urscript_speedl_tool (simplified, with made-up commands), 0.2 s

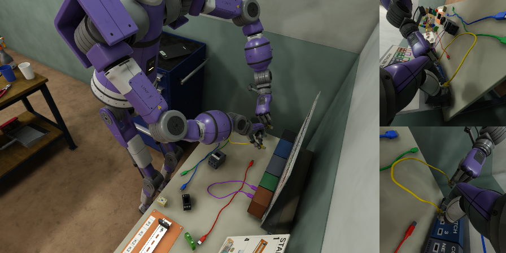R 324 776 682, 49 82 -29, 54 -2 84, 2, tips 15 35 124, 16 58 125, 7 45 63, -11 43 56. L 383 764 798, 48 82 -31, 52 3 86, 1, tips 15 -35 124, 16 -58 125, 6 -45 64, -10 -43 56. Base. Camera 1526, 2 70 71, 100 -2 0

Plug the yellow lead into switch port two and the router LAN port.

right: speedl(in_tool([-0.035, 0.011, 0.095, -0.03, 0.00, -0.02]), a=5)
right: rq_move(255)
right: set_thumb([0.000, 0.000, 0.000])
right: set_index([0.000, 0.000, 0.000])
right: set_middle([0.000, 0.000, 0.000])
right: set_ring([0.000, 0.000, 0.000])
left: speedl(in_tool([0.000, 0.000, 0.000, 0.00, 0.00, 0.00]), a=5)
left: rq_move(254)
left: set_thumb([0.000, 0.000, 0.000])
left: set_index([0.000, 0.000, 0.000])
left: set_middle([0.000, 0.000, 0.000])
left: set_ring([0.000, 0.000, 0.000])
set_base([0.000, 0.000, 0.00])
